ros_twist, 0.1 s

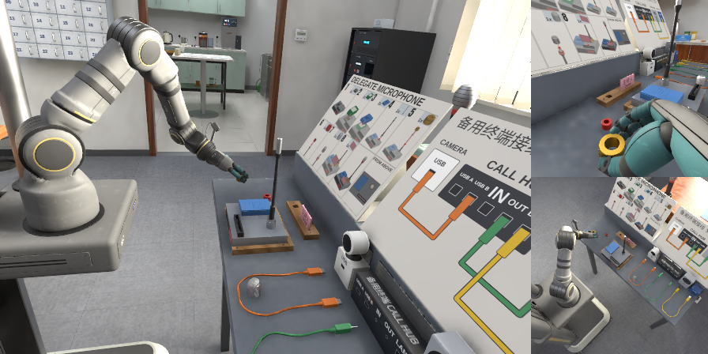R 470 228 855, 67 25 -70, 35 -94 0, 26, tips 12 20 104, 20 57 105, 6 58 105. Base. Camera 331 -649 1266, 22 88 -42, 98 -20 8

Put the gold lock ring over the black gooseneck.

twist: {linear: {x: -0.017, y: -0.172, z: 0.156}, angular: {x: 0.01, y: -0.01, z: -0.45}}
gripper: {position: 0.011}
thumb: {thumb_x: 0.008, thumb_y: 0.015, thumb_z: -0.001}
index: {index_x: 0.000, index_y: 0.000, index_z: 0.000}
middle: {middle_x: 0.000, middle_y: 0.000, middle_z: 0.000}
cmd_vel: {linear: {x: 0.000, y: 0.000}, angular: {z: 0.00}}
